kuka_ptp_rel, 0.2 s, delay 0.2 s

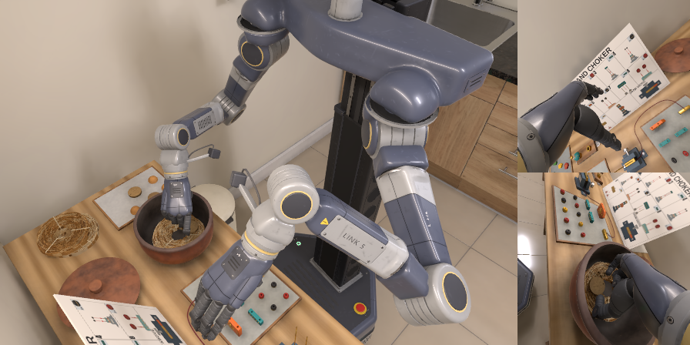R joints 69 30 -88 107 50 -74 -32, 408 -108 842, 0 0 -100, 51 86 0, 28, tips 16 17 107, 17 76 107, 6 45 63, -10 42 56, -22 42 51. L joints 55 70 -56 110 54 -99 35, 492 251 1075, 0 0 -100, -100 0 0, 96, tips 15 12 123, 21 -106 124, 4 -106 125, -13 -107 122, -28 -104 102. Torso joints 592. Base. Camera 635 554 1713, -40 -58 -71, -81 58 -1

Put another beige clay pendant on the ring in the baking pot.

R: PTP_REL {A1 1.33, A2 3.36, A3 4.81, A4 -1.52, A5 4.23, A6 -2.20, A7 -1.37}
R: GRIP(29.5)
R: SET_middle({middle_x 0.0, middle_y 0.9, middle_z 2.7})
R: SET_ring({ring_x 0.0, ring_y -0.2, ring_z 1.3})
R: SET_little({little_x 0.4, little_y -0.5, little_z 1.4})
L: PTP_REL {A1 0.03, A2 0.01, A3 0.04, A4 0.07, A5 0.03, A6 -0.04, A7 0.02}
